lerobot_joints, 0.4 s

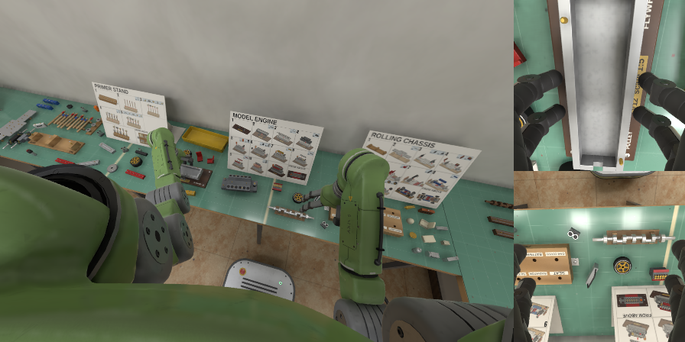R joints -10 -55 94 79 106 164 26, 359 -146 257, 0 0 -100, 0 100 0, 126, tips 18 -74 147, 18 74 147, -18 74 147, -18 -74 147. L joints 38 15 28 44 34 -103 -6, 482 500 44, 6 -1 -100, -100 0 -6, 68, tips 18 42 146, 18 -41 146, -18 -42 146, -18 42 146. Torso joints 816. Base. Camera 99 19 848, 50 13 -85, 26 -97 0
{"right_j1.pos": -10.2, "right_j2.pos": -54.9, "right_j3.pos": 93.6, "right_j4.pos": 79.2, "right_j5.pos": 105.8, "right_j6.pos": 163.9, "right_j7.pos": 26.0, "right_grip.pos": 100, "right_thumb_x.pos": 18.4, "right_thumb_y.pos": -73.8, "right_thumb_z.pos": 146.7, "right_index_x.pos": 18.4, "right_index_y.pos": 73.6, "right_index_z.pos": 146.7, "right_middle_x.pos": -18.4, "right_middle_y.pos": 73.6, "right_middle_z.pos": 146.7, "right_ring_x.pos": -18.4, "right_ring_y.pos": -73.6, "right_ring_z.pos": 146.7, "left_j1.pos": 38.1, "left_j2.pos": 15.5, "left_j3.pos": 28.3, "left_j4.pos": 44.0, "left_j5.pos": 34.5, "left_j6.pos": -103.0, "left_j7.pos": -6.3, "left_grip.pos": 54, "left_thumb_x.pos": 18.4, "left_thumb_y.pos": 42.5, "left_thumb_z.pos": 146.2, "left_index_x.pos": 18.4, "left_index_y.pos": -41.3, "left_index_z.pos": 146.4, "left_middle_x.pos": -18.4, "left_middle_y.pos": -41.7, "left_middle_z.pos": 146.4, "left_ring_x.pos": -18.4, "left_ring_y.pos": 42.4, "left_ring_z.pos": 146.2, "t1.pos": 816.4, "forward.pos": 0.0, "left.pos": 0.0, "turn_left.pos": 0.0}

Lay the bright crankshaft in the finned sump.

{"right_j1.pos": -9.2, "right_j2.pos": -53.7, "right_j3.pos": 92.6, "right_j4.pos": 78.3, "right_j5.pos": 108.7, "right_j6.pos": 160.8, "right_j7.pos": 20.1, "right_grip.pos": 96, "right_thumb_x.pos": 18.4, "right_thumb_y.pos": -65.8, "right_thumb_z.pos": 146.7, "right_index_x.pos": 18.4, "right_index_y.pos": 65.6, "right_index_z.pos": 146.7, "right_middle_x.pos": -18.4, "right_middle_y.pos": 65.6, "right_middle_z.pos": 146.7, "right_ring_x.pos": -18.4, "right_ring_y.pos": -65.7, "right_ring_z.pos": 146.7, "left_j1.pos": 37.9, "left_j2.pos": 12.4, "left_j3.pos": 32.7, "left_j4.pos": 46.4, "left_j5.pos": 36.9, "left_j6.pos": -108.2, "left_j7.pos": -4.3, "left_grip.pos": 55, "left_thumb_x.pos": 18.4, "left_thumb_y.pos": 43.5, "left_thumb_z.pos": 146.2, "left_index_x.pos": 18.4, "left_index_y.pos": -43.1, "left_index_z.pos": 146.3, "left_middle_x.pos": -18.4, "left_middle_y.pos": -43.5, "left_middle_z.pos": 146.3, "left_ring_x.pos": -18.4, "left_ring_y.pos": 44.1, "left_ring_z.pos": 146.1, "t1.pos": 816.5, "forward.pos": -0.1, "left.pos": 0.1, "turn_left.pos": 0.0}
